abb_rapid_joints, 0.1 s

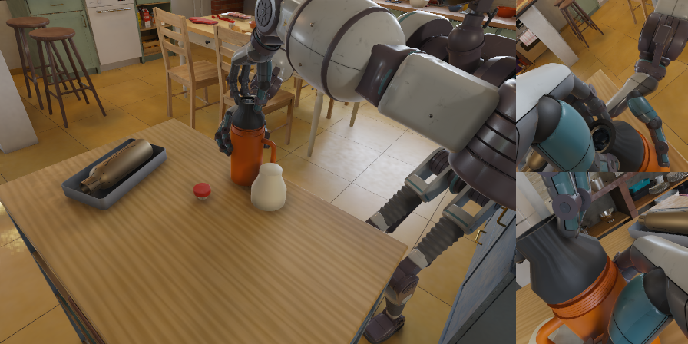R joints 104 84 -89 133 48 -15 103, 611 -187 114, 11 86 -50, 99 -12 0, 84, tips 22 7 153, 30 110 155, 6 113 155. L joints 133 22 -85 106 97 -60 10, 612 -187 245, 1 1 -100, -24 97 1, 44, tips 22 -25 153, 34 -89 154, 9 -90 154. Torso joints 379. Base. Camera 922 501 581, -36 -72 -60, -91 41 5
T_ROB_R: MoveAbsJ [104.2,83.7,-89.3,132.5,48.2,-14.9,102.6], vmax, fine, tool0;
T_ROB_R: g_MoveTo 83.8;
T_ROB_R: Set_thumb [21.7,7.4,153.3];
T_ROB_R: Set_index [29.6,110.4,154.5];
T_ROB_R: Set_middle [6.1,112.9,154.5];
T_ROB_L: MoveAbsJ [133.0,22.5,-85.2,106.1,96.5,-59.9,9.6], vmax, fine, tool0;
T_ROB_L: g_MoveTo 43.7;
T_ROB_L: Set_thumb [21.6,-25.3,153.2];
T_ROB_L: Set_index [33.8,-88.7,154.2];
T_ROB_L: Set_middle [8.9,-90.2,153.8];
Set_torso [378.8];
Set_base [0.0,0.0,0.0];

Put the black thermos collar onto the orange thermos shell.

T_ROB_R: MoveAbsJ [103.9,83.7,-89.4,132.3,47.9,-14.5,102.6], vmax, fine, tool0;
T_ROB_R: g_MoveTo 69.1;
T_ROB_R: Set_thumb [24.5,46.5,148.2];
T_ROB_R: Set_index [29.7,84.8,153.6];
T_ROB_R: Set_middle [5.9,97.2,153.2];
T_ROB_L: MoveAbsJ [127.7,20.6,-80.7,99.9,108.3,-65.1,-16.6], vmax, fine, tool0;
T_ROB_L: g_MoveTo 29.3;
T_ROB_L: Set_thumb [24.6,-61.2,143.0];
T_ROB_L: Set_index [31.8,-71.6,150.2];
T_ROB_L: Set_middle [8.6,-72.9,148.2];
Set_torso [381.0];
Set_base [0.0,0.1,0.0];
